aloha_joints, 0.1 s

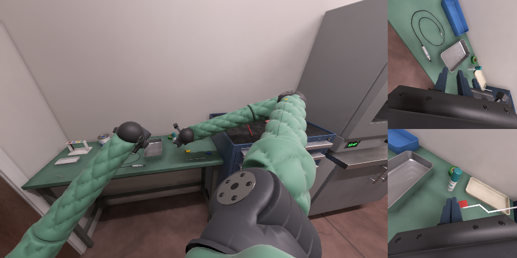R joints 46 102 -67 130 -155 58 60, 582 -668 83, 65 -44 -62, -19 -88 43, 1. L joints 58 -10 -64 104 27 -92 -92, 614 -418 191, 50 -50 -71, -12 -85 52, 22. Torso joints 591. Camera 106 -87 578, 46 -75 -48, -85 -52 0
[1.011, -0.176, -1.115, 1.816, 0.471, -1.610, -1.612, 0.20, 0.795, 1.776, -1.173, 2.267, -2.713, 1.013, 1.056, 0.01, 0.591]

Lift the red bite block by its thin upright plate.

[1.013, -0.180, -1.110, 1.807, 0.474, -1.612, -1.607, 0.20, 0.774, 1.794, -1.163, 2.292, -2.736, 0.939, 0.928, 0.00, 0.591]
